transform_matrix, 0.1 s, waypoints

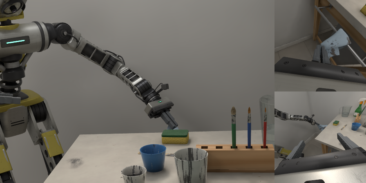R 441 -161 954, 18 95 -26, 98 -16 11, 110. L 518 437 723, 78 7 -63, 9 -100 0, 4. Camera 1748 -616 1284, -79 57 -25, 60 80 -8
right matrix: -0.066 0.981 0.180 0.441 0.273 -0.156 0.949 -0.161 0.960 0.112 -0.258 0.954; gripper: 0.110
left matrix: 0.625 0.093 0.775 0.518 0.056 -0.996 0.074 0.437 0.779 -0.003 -0.627 0.723; gripper: 0.004

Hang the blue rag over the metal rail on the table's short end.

left matrix: 0.619 0.098 0.779 0.525 0.055 -0.995 0.081 0.429 0.784 -0.007 -0.621 0.667
